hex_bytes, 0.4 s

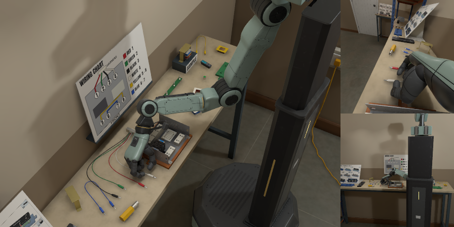R -90 1457 1044, 31 91 -29, -69 0 -72, 8, tips 22 37 128, 24 76 131, 8 52 89, -13 48 80. Base. Camera 1472, 0 73 69, 100 0 0

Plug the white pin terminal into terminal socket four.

82C7E08578057FF7F3ECB800800800800800800800800800800800800800800800
